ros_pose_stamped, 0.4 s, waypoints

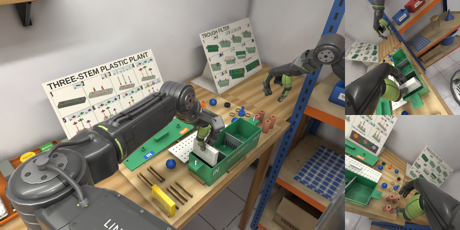R 388 -430 183, 0 0 -100, 99 -17 0, 32, tips 15 23 125, 24 71 125, 6 70 126, -10 40 66, -22 39 59. L 408 -102 144, -1 0 -100, -2 100 1, 9, tips 15 -34 124, 23 -58 125, 7 -59 125, -10 -43 55, -22 -42 51. Base. Camera 110 300 614, 59 -54 -60, -67 -74 0
right_pose: {position: {x: 0.3879, y: -0.4304, z: 0.1826}, orientation: {x: 0.764, y: 0.645, z: 0.002, w: 0.001}}
right_gripper: {position: 0.0323}
right_thumb: {thumb_x: 0.0150, thumb_y: 0.0231, thumb_z: 0.1247}
right_index: {index_x: 0.0238, index_y: 0.0706, index_z: 0.1252}
right_middle: {middle_x: 0.0061, middle_y: 0.0703, middle_z: 0.1258}
right_ring: {ring_x: -0.0096, ring_y: 0.0397, ring_z: 0.0658}
right_little: {little_x: -0.0216, little_y: 0.0389, little_z: 0.0593}
left_pose: {position: {x: 0.4082, y: -0.1024, z: 0.1443}, orientation: {x: 0.009, y: -1.000, z: -0.003, w: 0.007}}
left_gripper: {position: 0.0092}
left_thumb: {thumb_x: 0.0149, thumb_y: -0.0343, thumb_z: 0.1245}
left_index: {index_x: 0.0234, index_y: -0.0583, index_z: 0.1254}
left_middle: {middle_x: 0.0067, middle_y: -0.0587, middle_z: 0.1252}
left_ring: {ring_x: -0.0099, ring_y: -0.0433, ring_z: 0.0555}
left_little: {little_x: -0.0217, little_y: -0.0416, little_z: 0.0510}
base: {forward: 0.0000, left: 0.0000, turn_left: 0.000}

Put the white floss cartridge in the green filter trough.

right_pose: {position: {x: 0.3880, y: -0.4296, z: 0.1828}, orientation: {x: 0.764, y: 0.645, z: 0.001, w: 0.001}}
right_gripper: {position: 0.0327}
right_thumb: {thumb_x: 0.0151, thumb_y: 0.0231, thumb_z: 0.1250}
right_index: {index_x: 0.0238, index_y: 0.0711, index_z: 0.1254}
right_middle: {middle_x: 0.0060, middle_y: 0.0703, middle_z: 0.1259}
right_ring: {ring_x: -0.0096, ring_y: 0.0397, ring_z: 0.0656}
right_little: {little_x: -0.0216, little_y: 0.0384, little_z: 0.0597}
left_pose: {position: {x: 0.4084, y: -0.1028, z: 0.1061}, orientation: {x: 0.013, y: -1.000, z: -0.002, w: 0.007}}
left_gripper: {position: 0.0000}
left_thumb: {thumb_x: 0.0162, thumb_y: -0.0489, thumb_z: 0.1200}
left_index: {index_x: 0.0219, index_y: -0.0513, index_z: 0.1234}
left_middle: {middle_x: 0.0059, middle_y: -0.0522, middle_z: 0.1220}
left_ring: {ring_x: -0.0103, ring_y: -0.0428, ring_z: 0.0556}
left_little: {little_x: -0.0213, little_y: -0.0416, little_z: 0.0510}
base: {forward: 0.0002, left: 0.0002, turn_left: 0.000}
